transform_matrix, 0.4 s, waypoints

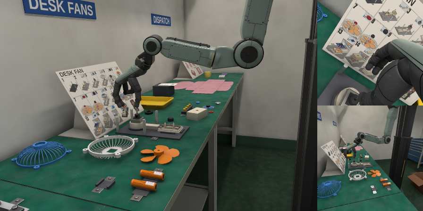R 590 97 913, -1 0 -100, 100 -2 -1, 54, tips 19 19 148, 31 93 150, 8 93 150, -13 48 79. Base. Camera 88 969 1156, 38 -89 -25, -93 -37 -6
matrix: 0.020 1.000 -0.006 0.590 1.000 -0.020 0.002 0.097 0.002 -0.006 -1.000 0.913; gripper: 0.054; thumb: 0.019 0.019 0.148; index: 0.031 0.093 0.150; middle: 0.008 0.093 0.150; ring: -0.013 0.048 0.079
base: 0.000 0.000 0.000

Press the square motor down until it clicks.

matrix: 0.020 1.000 0.000 0.590 1.000 -0.020 -0.001 0.096 -0.001 0.000 -1.000 0.919; thumb: 0.021 0.019 0.149; ring: -0.013 0.048 0.080
